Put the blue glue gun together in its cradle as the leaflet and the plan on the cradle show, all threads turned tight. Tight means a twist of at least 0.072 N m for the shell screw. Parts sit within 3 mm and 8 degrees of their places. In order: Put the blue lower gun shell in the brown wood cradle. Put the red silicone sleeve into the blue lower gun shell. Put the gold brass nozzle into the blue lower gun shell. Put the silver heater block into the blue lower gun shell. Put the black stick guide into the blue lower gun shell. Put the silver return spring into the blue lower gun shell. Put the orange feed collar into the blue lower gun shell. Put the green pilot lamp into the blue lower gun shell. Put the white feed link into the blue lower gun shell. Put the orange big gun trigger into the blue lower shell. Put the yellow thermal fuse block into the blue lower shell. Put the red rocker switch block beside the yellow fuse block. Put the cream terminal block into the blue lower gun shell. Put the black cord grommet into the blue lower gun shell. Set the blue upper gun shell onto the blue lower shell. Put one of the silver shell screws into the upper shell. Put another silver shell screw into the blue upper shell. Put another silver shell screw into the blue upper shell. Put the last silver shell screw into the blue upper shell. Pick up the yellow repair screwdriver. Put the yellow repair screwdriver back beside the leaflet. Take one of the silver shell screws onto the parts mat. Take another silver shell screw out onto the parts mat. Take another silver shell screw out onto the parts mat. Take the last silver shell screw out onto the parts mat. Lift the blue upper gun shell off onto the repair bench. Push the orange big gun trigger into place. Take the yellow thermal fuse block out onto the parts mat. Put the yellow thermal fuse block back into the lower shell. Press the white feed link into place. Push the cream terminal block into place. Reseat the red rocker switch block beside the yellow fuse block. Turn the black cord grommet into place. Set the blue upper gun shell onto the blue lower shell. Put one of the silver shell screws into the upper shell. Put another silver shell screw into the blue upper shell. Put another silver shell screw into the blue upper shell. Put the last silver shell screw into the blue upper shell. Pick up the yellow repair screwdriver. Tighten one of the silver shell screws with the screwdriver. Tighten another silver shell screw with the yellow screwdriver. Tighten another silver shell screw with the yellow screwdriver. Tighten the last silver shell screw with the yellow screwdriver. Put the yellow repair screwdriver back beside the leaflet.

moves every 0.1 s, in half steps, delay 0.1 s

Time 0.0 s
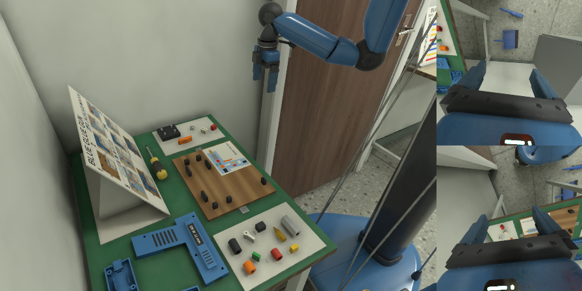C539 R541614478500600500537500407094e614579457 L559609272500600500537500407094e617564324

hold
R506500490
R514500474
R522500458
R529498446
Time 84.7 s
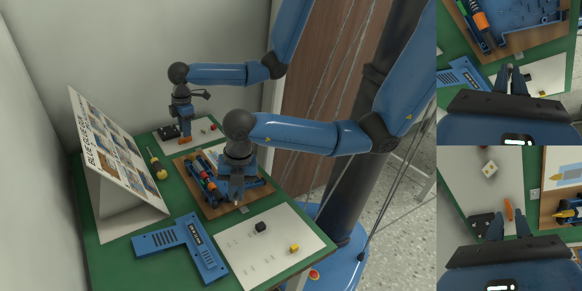C539 R469652458500600500548500412027e548594475 L512646377500600500599500487013e591594378

L477498566500582500500
L479500564502580500500
L481510558502572500500
L484520548500560500500
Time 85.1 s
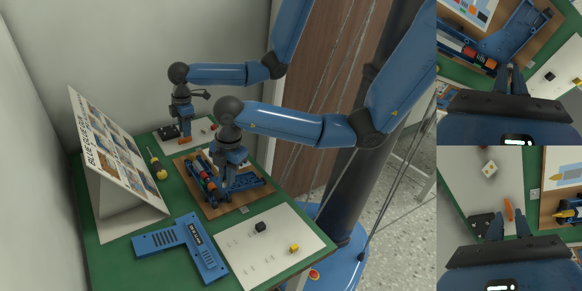C539 R469652458500600500548500412027e548594475 L506646392500600500572500431013e585593381

L490528530500538502500
L496534512502518502500
L500524502
L500506500500500500500
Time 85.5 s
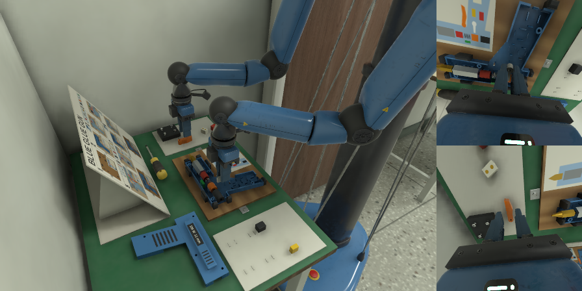C539 R469653458500600500548500412027e548594475 L504652399500600500547500412013e582592383

hold
hold
hold
L500500500
hold
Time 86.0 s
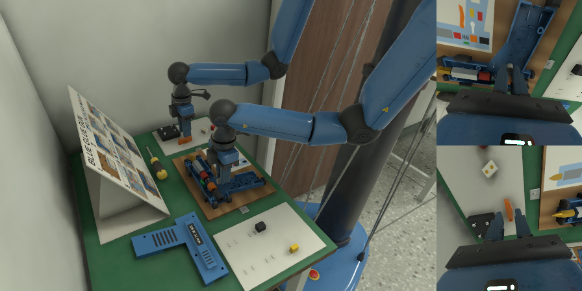C539 R469653458500600500548500412027e548594475 L504653399500600500547500412013e582592383

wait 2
L500500500500502500500
hold
L502500500500502500500
L502502500
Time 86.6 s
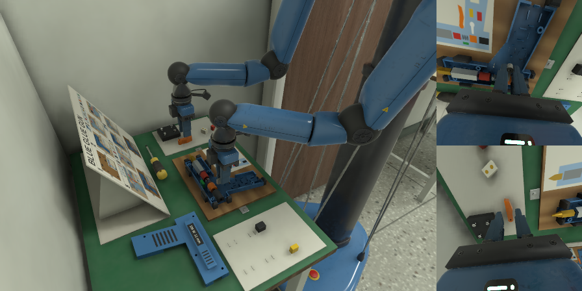C539 R469652458500600500548500412027e548594475 L504653399500600500546500411013e582592383

L500508500
L500512500
L500514500
L500516500
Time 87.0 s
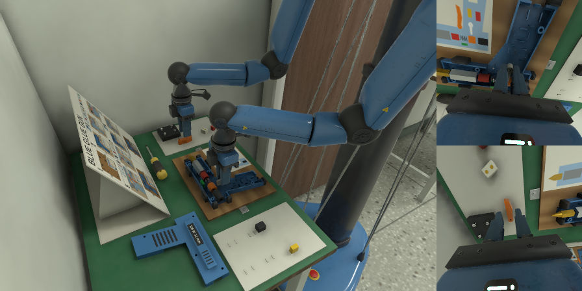C539 R469652458500600500548500412027e548594475 L504655399500600500546500411013e582592383

L500514500
L500512500
hold
hold
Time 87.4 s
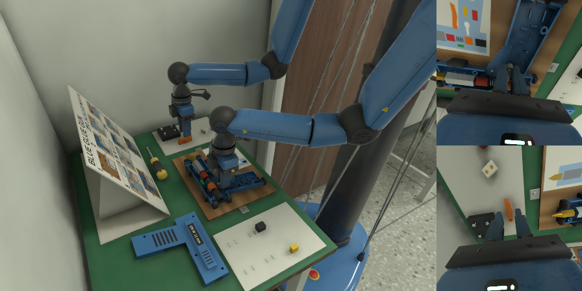C539 R469652458500600500548500412027e548594475 L504658399500600500546500411013e582592383

hold
L502500500500500500510
L502500500500500500506
hold
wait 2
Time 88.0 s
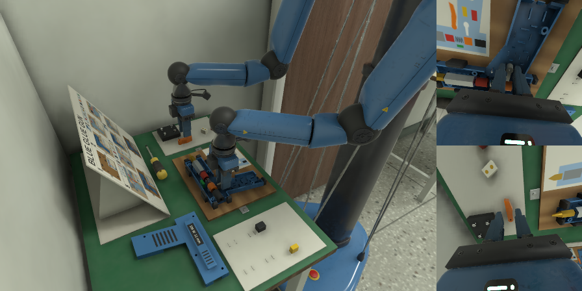C539 R469652458500600500548500412027e548594475 L504658399500600500546500411019e582592383

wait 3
R500516498 L500474500
R500532498 L502448496500500500504
R500536498 L520442476
R500530500500502500482 L540450450
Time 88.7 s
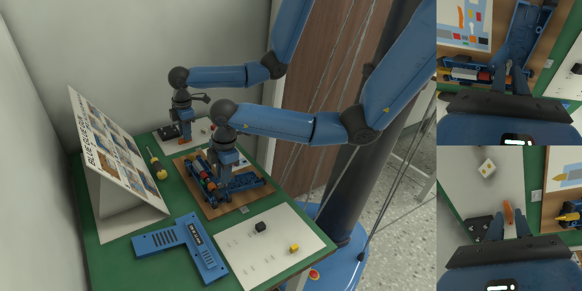C539 R469657458500600500548500412027e547594474 L504651398500600500545500411019e583592383

R500516500 L557472429500502500500
R500504500500500500500 L567492417
L569500413500502498500
L569502413
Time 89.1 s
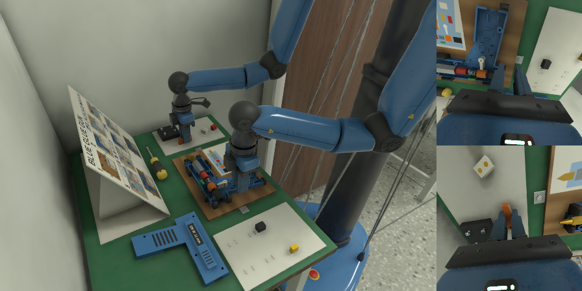C539 R469660458500600500548500412014e547593474 L517646382500600501545501410023e595595379

L567502415498502500500
L567500415498502500500
L567500413
L569502413498502498500
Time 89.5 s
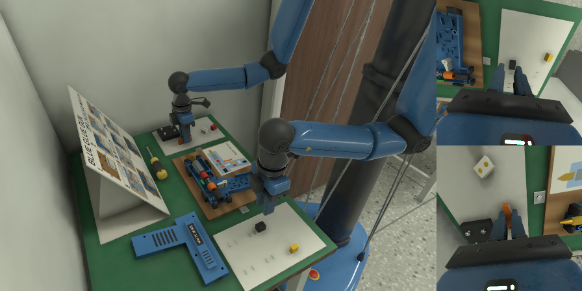C539 R469660458500600500548500412014e547593474 L532646363500600501543501410023e609596379

L565508417
L559514425498502500500
L540526450
L518536478
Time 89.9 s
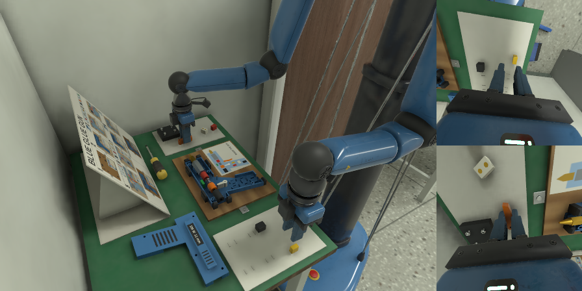C539 R469660458500600500548500412014e547593474 L546648346500600501542501409023e616595383

L504524492
L502508498
hold
L500500500
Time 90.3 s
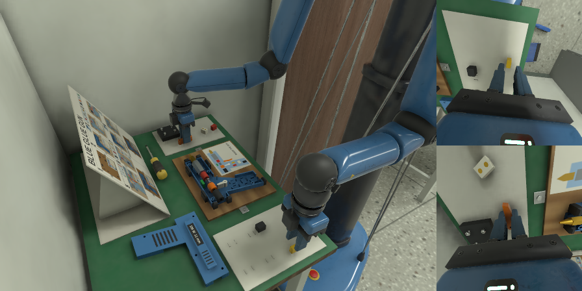C539 R469660458500600500548500412014e547593474 L547652345500600500542500409023e617595384

hold
hold
R500476500
R502450496
R512436484
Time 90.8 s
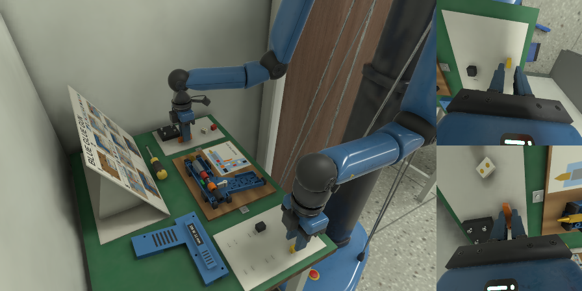C539 R469657458500600500548500412014e547594474 L547652345500600500542500409023e617595384

R526434466500502500500
R541456442
R553486423500504500500
R557500415
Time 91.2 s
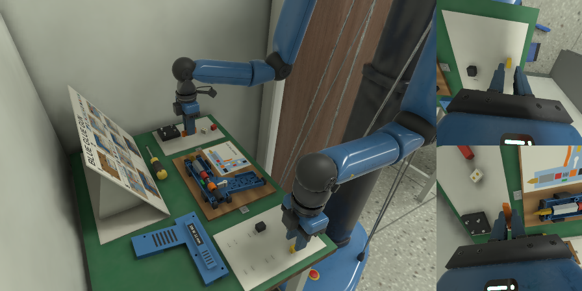C539 R476646448500600500547500412014e551594474 L547652345500600500542500409023e617595384

R559500413498504498500
R559500415498506498500
R559502415
R561500415500504500500
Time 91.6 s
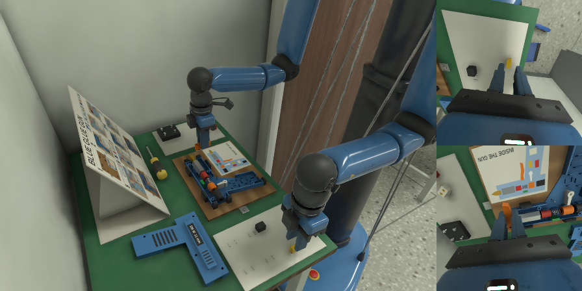C539 R489646429500600500543500410014e556595472 L547652345500600500542500409023e617595384

R559502415498504500500
R555510421498504498500
R547520432500504498500
R528530458
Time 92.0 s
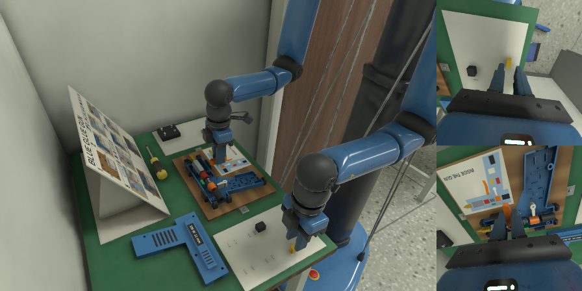C539 R502647412500600501541500409014e557595470 L547652345500600500542500409023e617595384

R510534482
R504522496498500500500
hold
R500500500
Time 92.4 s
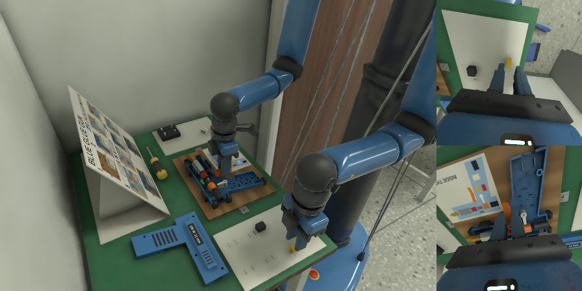C539 R505653408500600500540500408014e557595468 L547652345500600500542500409023e617595384

hold
hold
hold
hold
R498500500
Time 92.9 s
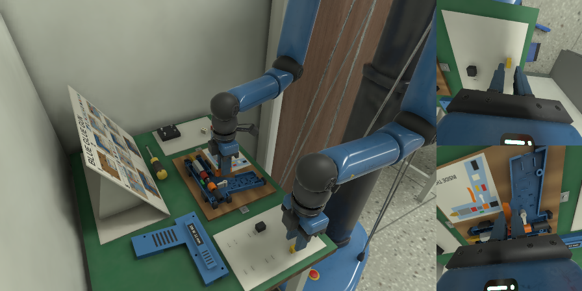C539 R505653408500600500540500408014e557595468 L547652345500600500542500409023e617595384

R498502500
hold
hold
R500506500
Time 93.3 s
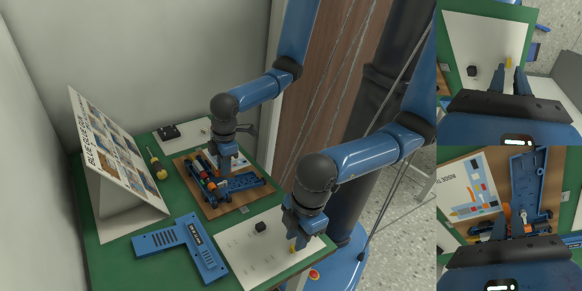C539 R504653408500600500540500408014e557595468 L547652345500600500542500409023e617595384

R500514500
R500516500
R500516500
R500514500
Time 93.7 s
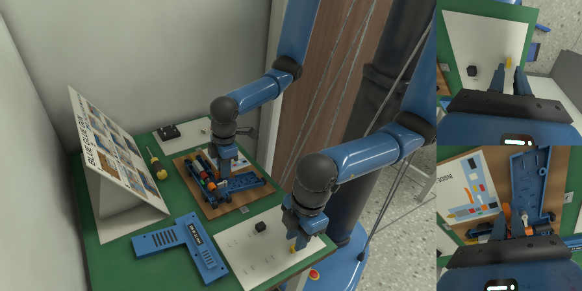C539 R504656408500600500540500408014e557595468 L547652345500600500542500409023e617595384

R500512500
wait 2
R500500500
hold
R500500500500500500510
R500500500500500500506
